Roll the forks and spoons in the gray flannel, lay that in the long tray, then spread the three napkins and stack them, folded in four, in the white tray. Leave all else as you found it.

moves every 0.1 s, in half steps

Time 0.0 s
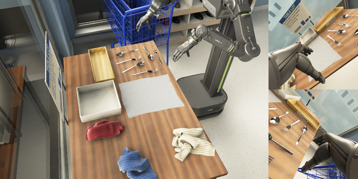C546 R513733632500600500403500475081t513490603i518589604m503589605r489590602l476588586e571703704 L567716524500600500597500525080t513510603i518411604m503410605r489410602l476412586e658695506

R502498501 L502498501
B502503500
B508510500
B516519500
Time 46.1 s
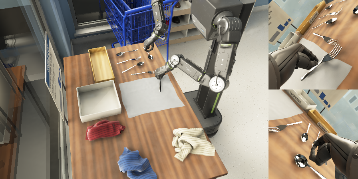C546 R520752586500600500405500468000t514533590i516542591m506537554r492536548l481535543e540677663 L537762525500600500600500493000t513465604i520458606m505459604r492464547l481465543e614721470

L504502499t500508500i501491500m500490501r500501504l501501504
L504506499500498500500t500510501i501490500m500488501r500501505l501502506
L504508499i500489500r500501504
L504510499i500494500r500500502
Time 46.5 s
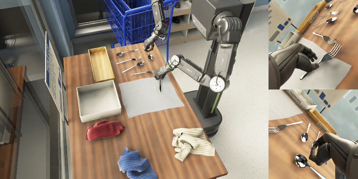C546 R520752586500600500405500468000t514533590i516542591m506537554r492536548l481535543e540677663 L538763525500600500600500494014t513474604i520447606m505447605r492466553l482468549e615721470

L503510499500498500500r500500502
L503512499l500500501
L503512499r500500502
L503514499
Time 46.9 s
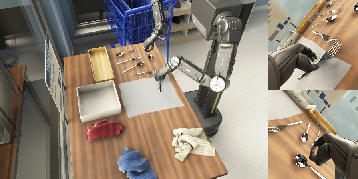C546 R520752586500600500405500468000t514533590i516542591m506537554r492536548l481535543e540677663 L538766525500600500600500495016t513475605i520447606m505446606r492466554l482468550e615722470

L503512499
L502512501
L502510501
L502508501
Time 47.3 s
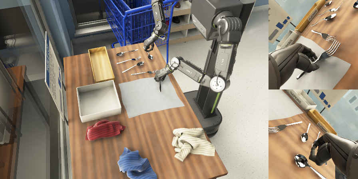C546 R520752586500600500405500468000t514533590i516542591m506537554r492536548l481535543e540677663 L538768525500600500600500495016t513475605i520447606m505446606r492466555l482468550e616722471

hold
L503502499r500501501
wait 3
Lt500494500i500506500m500506500
hold
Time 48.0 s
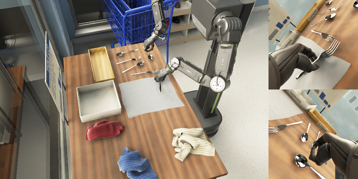C546 R520752586500600500405500468000t514533590i516542591m506537554r492536548l481535543e540677663 L538768525500600500600500495014t513474605i520447606m505447606r492467556l482468550e616722471

Li500507500m500506500
Lt500494500i500507500m500506500
Li500507500m500506500
Lt499499499m500504499
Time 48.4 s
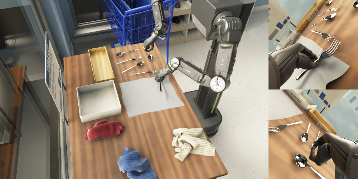C546 R520752586500600500405500468000t514533590i516542591m506537554r492536548l481535543e540677663 L538768525500600500600500495003t513470606i521454606m505453606r492467556l482468550e616722471

Lt500492498i498506498m500505498r500500499
Lt501486495i497508497m499507496r500500498l500499498
Lt501482494i497509497m499508496r500500497l501500498
Ll501500498
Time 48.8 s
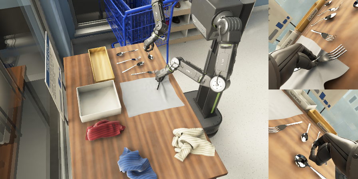C546 R520752586500600500405500468000t514533590i516542591m506537554r492536548l481535543e540677663 L538768525500600500600500495000t513466604i520458605m505457605r492467554l482467548e616722471

Lt501488496r500500497l501500498
Ll500500498
Lr500500498l500500498
Lr500500498l500500498
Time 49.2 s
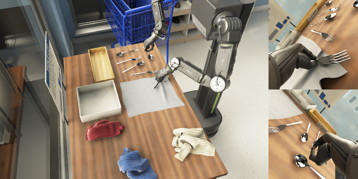C546 R520752586500600500405500468000t514533590i516542591m506537554r492536548l481535543e540677663 L538768525500600500600500495000t513465604i520459605m505458604r492467551l483467546e616722471

Lr500500498
hold
Lr500499498l500499499
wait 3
Lr499499499l500499499
hold
hold
Lr500500502
Li499505498
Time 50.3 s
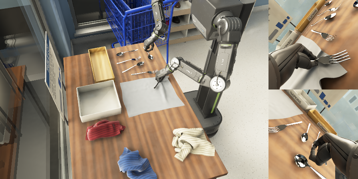C546 R520752586500600500405500468000t514533590i516542591m506537554r492536548l481535543e540677663 L538768525500600500600500495000t513465604i520459605m505458604r492465548l482465543e616722471

hold
Lr500500502
Lr500500503
hold
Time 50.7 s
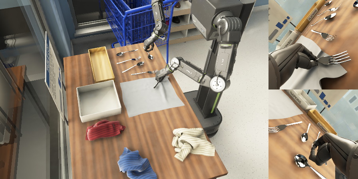C546 R520752586500600500405500468000t514533590i516542591m506537554r492536548l481535543e540677663 L538768525500600500600500495000t512466604i521459605m505458604r492465551l482465543e616722471

Li499502499r500500503
hold
hold
Li498506498r500500502
Lr500500503
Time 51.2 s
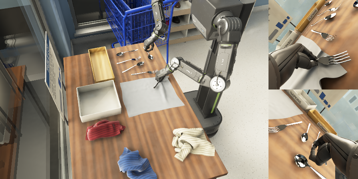C546 R520752586500600500405500468000t514533590i516542591m506537554r492536548l481535543e540677663 L538768525500600500600500495000t512466604i521459605m505458604r492465554l482465543e616722471

Li499503499
hold
Li498503499r500501502
Li498504498
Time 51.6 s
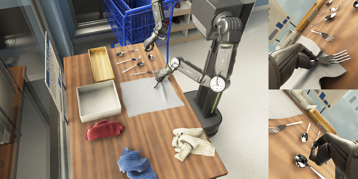C546 R520752586500600500405500468000t514533590i516542591m506537554r492536548l481535543e540677663 L538768525500600500600500495000t513465604i521458605m505458604r492466557l482465543e616722471

Lt501489496
hold
Lr500501501
hold
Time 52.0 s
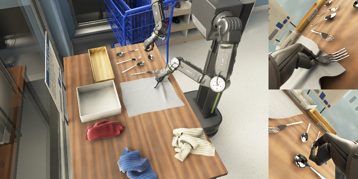C546 R520752586500600500405500468000t514533590i516542591m506537554r492536548l481535543e540677663 L538768525500600500600500495000t513464604i521458605m505458604r492467559l482465543e616722471

Lr500501501
Lr500501501
Lr500501501
Lr500501502
Lt500508500i499493500m501492501r500499498l501502507
Lt500516500i500488500m501484501r500499497
Lt500520500i500485501m501481500
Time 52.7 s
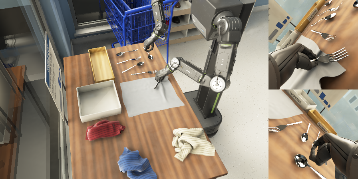C546 R520752586500600500405500468000t514533590i516542591m506537554r492536548l481535543e540677663 L538768525500600500600500495004t513469604i520453605m505451605r492468558l483467548e616722471

Lt500511500i499490500m500488500
Lt500502500i499494500m500496500
Li499497500m500502501r500499499
Lt500497500i500499500m500499500l499500500
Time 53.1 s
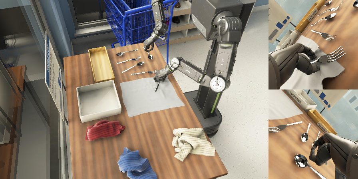C546 R520752586500600500405500468000t514533590i516542591m506537554r492536548l481535543e540677663 L538768525500600500600500495024t513479604i520443605m506440605r492467557l483467550e616722471

Lt500492499i500503499m500501499r500499498
Lt501487497i500507498m499504498r500500497l500500498
Lt501482495i499509498m499508498
Lt501487496r500500497
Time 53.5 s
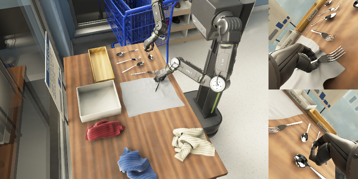C546 R520752586500600500405500468000t514533590i516542591m506537554r492536548l481535543e540677663 L538768525500600500600500495007t513467602i519449603m505444603r492467554l482467548e616722471

Lt499512503i500494502m500499502r500500501l500500501
Lt499517504i501492502
Lt499517504m501497502
Lt500506501i501497501l500500501
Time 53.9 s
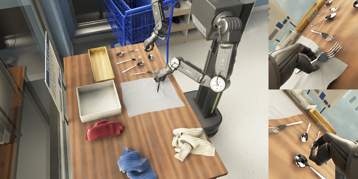C546 R520752586500600500405500468000t514533590i516542591m506537554r492536548l481535543e540677663 L538768525500600500600500495022t512478605i520443605m505444605r492467555l482467549e616722471

Lt500501500
Lt500499500i500501500m500500499r500500501
L502498501t500499500
L502496501
L503492499
L503488499m500500501
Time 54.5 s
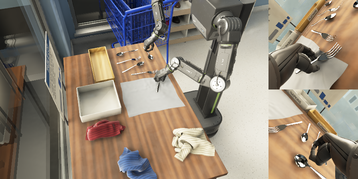C546 R520752586500600500405500468000t514533590i516542591m506537554r492536548l481535543e540677663 L538768525500600500600500495023t513479605i520443606m506443605r492467556l482467550e616722471

L503486497
L503484499
L503482497
L503478497
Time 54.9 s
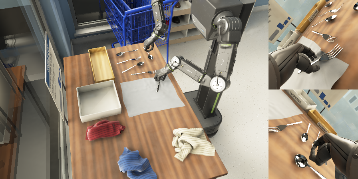C546 R520752586500600500405500468000t514533590i516542591m506537554r492536548l481535543e540677663 L538765525500600500600500495023t513479605i520443606m506443606r492467556l482467550e616722470

L506474494
L509470492
L509466490
L509466490
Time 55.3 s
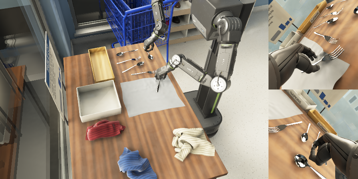C546 R520752586500600500405500468000t514533590i516542591m506537554r492536548l481535543e540677663 L539761524500600500600500495023t513479605i520443606m506443606r492467556l482467550e616721469

L509472492
L506478496
hold
L503494499
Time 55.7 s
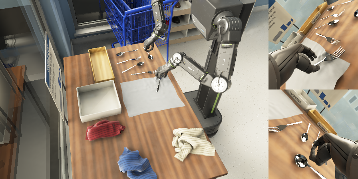C546 R520752586500600500405500468000t514533590i516542591m506537554r492536548l481535543e540677663 L540757523500600500600500495023t513479605i520443606m506443606r492467556l482467550e616720467

L503498499
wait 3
Lt500502500i499497500m500502499
Lt500510501i498487502m499511491
Lt500522501i496477501m499519476
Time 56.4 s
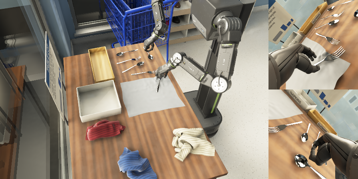C546 R520752586500600500405500468000t514533590i516542591m506537554r492536548l481535543e540677663 L540756523500600500600500495025t512481605i519439606m505447603r492467556l482467550e616720467

Lt500527498i496474498m499518467
Lt500522497i495481496m501507470
Lm501501484
Lm501501493
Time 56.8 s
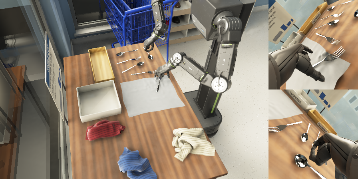C546 R520752586500600500405500468000t514533590i516542591m506537554r492536548l481535543e540677663 L540756523500600500600500495058t512509604i514413604m505463567r492467556l482467550e616720467

Lm500500496
Li499499500
hold
Lm500500499
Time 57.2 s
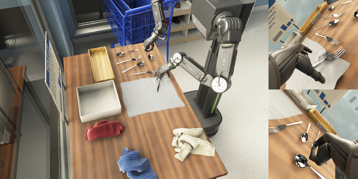C546 R520752586500600500405500468000t514533590i516542591m506537554r492536548l481535543e540677663 L540756523500600500600500495061t512510603i513410604m505463563r492467556l482467550e616720467

Lt500498501i500508502
L502500501500502500500t500492501i500512497
L499502502500504500500t500490498i500511495
L497506503500508500500t500488494i500511488
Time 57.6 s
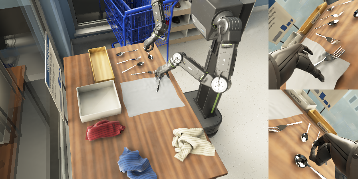C546 R520752586500600500405500468000t514533590i516542591m506537554r492536548l481535543e540677663 L540757523500600500600500494049t512505604i513423602m505463562r492467556l482467550e616720467

L496510507500512500500i501510490
L494512506500516500500i501510493
L493514508500518500500i501510497
L493514508500518500500t499504490i500509499
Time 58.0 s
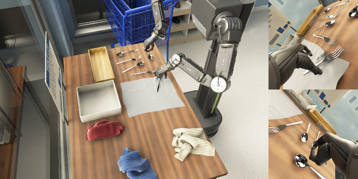C546 R520752586500600500405500468000t514533590i516542591m506537554r492536548l481535543e540677663 L539759524500600500599500486030t513492604i514436592m505463562r492467556l482467550e615719466

L493514508500516500500t499500488i501510500
L496516507500514500500t500492491i500505500
L496518505t501490494i501505500
L499520502501506503500t501491497
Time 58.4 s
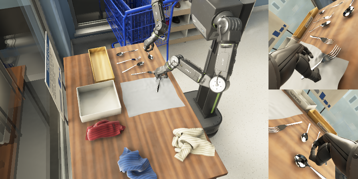C546 R520752586500600500405500468000t514533590i516542591m506537554r492536548l481535543e540677663 L537761525500600500597500477021t513487591i514444592m505463562r492467556l482467550e613719466

L502520501t501491499i500502500
L502522501t501492500
L502522501500500500500t500498499i500504498m500500499r500499499
L502520501t500501500i500500499m500501500r500499500
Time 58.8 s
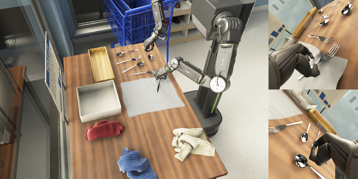C546 R520752586500600500405500468000t514533590i516542591m506537554r492536548l481535543e540677663 L537765525500600500597500476010t514478590i515447592m505463562r492467555l482467550e614719467

L503518499t501498500i500499500m500500501
L503516499m500500501
L502514501i500500501
L502512501t500495498i501506498m500500498r500500499l500500499
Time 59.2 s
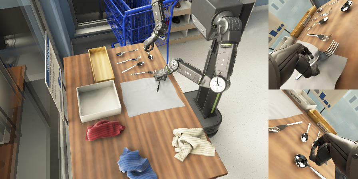C546 R520752586500600500405500468000t514533590i516542591m506537554r492536548l481535543e540677663 L537768525500600500597500476009t515477590i515446592m505464563r492466556l482467550e614720467

L502512501t500498500i499500500m500500499r500501500l501500500
L500508500i500499500
L500506500t500501501m500500501l500500501
hold
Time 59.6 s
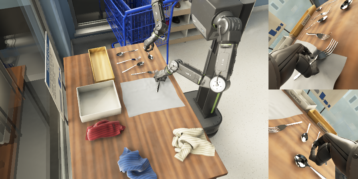C546 R520752586500600500405500468000t514533590i516542591m506537554r492536548l481535543e540677663 L537770525500600500597500476006t515474590i515447591m505464562r492467556l483467550e615720468

hold
L503500499
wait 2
Lt500495500i500505500
hold
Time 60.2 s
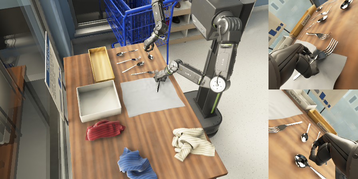C546 R520752586500600500405500468000t514533590i516542591m506537554r492536548l481535543e540677663 L537770525500600500597500476006t515474591i515447591m505464562r492467556l482467550e615720468

hold
Lt500497500i501505500
Li501505500
Lt500498500i501505500
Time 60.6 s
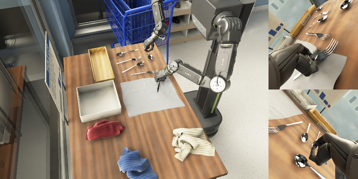C546 R520752586500600500405500468000t514533590i516542591m506537554r492536548l481535543e540677663 L537770525500600500597500476000t515470591i516453592m505464562r492467556l482467550e615720468

Lt500500499i500501499
Lt500497498i500502498m500500498r500499498l500500498
Lt500497497i500503497m500500497r500500497l501500498
Lt501496498i501504498
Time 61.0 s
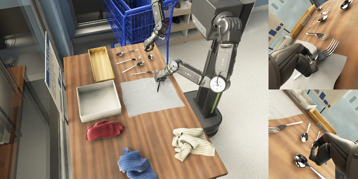C546 R520752586500600500405500468000t514533590i516542591m506537554r492536548l481535543e540677663 L537770525500600500597500476000t515469590i516454591m505464561r492466554l482467549e615720468

Lm500500497r500500498l501500498
Lm500500497r500500498
Lt500497499r500500498l500500498
Lm500500497r500500498l500500498
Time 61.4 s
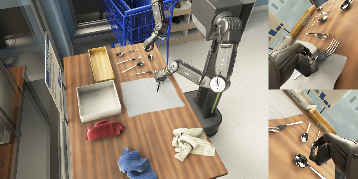C546 R520752586500600500405500468000t514533590i516542591m506537554r492536548l481535543e540677663 L537770525500600500597500476000t515469590i516455591m505464557r492467551l483467546e615720468

Lr500500498
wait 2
L502498501m500499499r499499499l500499499
L502496501
L502490501
